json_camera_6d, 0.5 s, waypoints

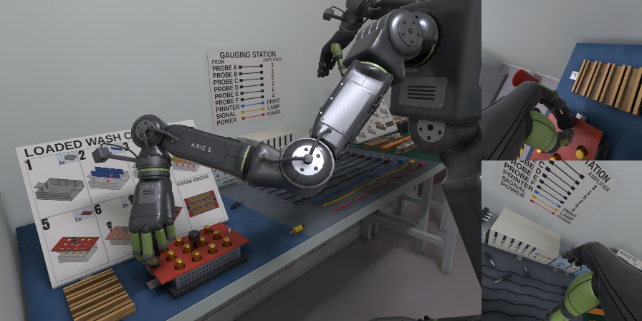R 308 -295 1030, 6 96 28, -39 -24 89, 96, tips 15 -12 123, 21 106 124, 4 106 125, -13 107 122, -28 104 102. L -169 172 580, 5 89 45, -5 -45 89, 22, tips 15 -28 124, 24 -65 126, 6 -65 125, -10 -41 65, -21 -39 59. Base. Camera 394, -6 -96 -29
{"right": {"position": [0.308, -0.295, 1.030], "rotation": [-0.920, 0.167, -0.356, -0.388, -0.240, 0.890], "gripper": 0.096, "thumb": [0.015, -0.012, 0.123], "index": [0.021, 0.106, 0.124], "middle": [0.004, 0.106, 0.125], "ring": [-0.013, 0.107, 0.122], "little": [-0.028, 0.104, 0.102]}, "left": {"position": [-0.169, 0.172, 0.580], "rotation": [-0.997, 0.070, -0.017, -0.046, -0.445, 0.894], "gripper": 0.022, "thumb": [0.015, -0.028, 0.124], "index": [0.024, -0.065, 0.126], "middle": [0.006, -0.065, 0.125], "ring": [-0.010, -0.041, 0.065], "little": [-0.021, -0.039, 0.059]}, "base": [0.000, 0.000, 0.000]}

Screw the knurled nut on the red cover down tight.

{"right": {"position": [0.308, -0.295, 1.030], "rotation": [-0.920, 0.165, -0.356, -0.388, -0.241, 0.890], "gripper": 0.096, "thumb": [0.015, -0.012, 0.123], "index": [0.021, 0.106, 0.124], "middle": [0.004, 0.106, 0.125], "ring": [-0.013, 0.107, 0.122], "little": [-0.028, 0.104, 0.102]}, "left": {"position": [-0.168, 0.172, 0.581], "rotation": [-0.765, -0.140, 0.629, 0.620, -0.425, 0.659], "gripper": 0.007, "thumb": [0.017, -0.048, 0.118], "index": [0.022, -0.052, 0.122], "middle": [0.006, -0.055, 0.121], "ring": [-0.010, -0.041, 0.059], "little": [-0.021, -0.040, 0.054]}, "base": [0.000, 0.000, 0.000]}
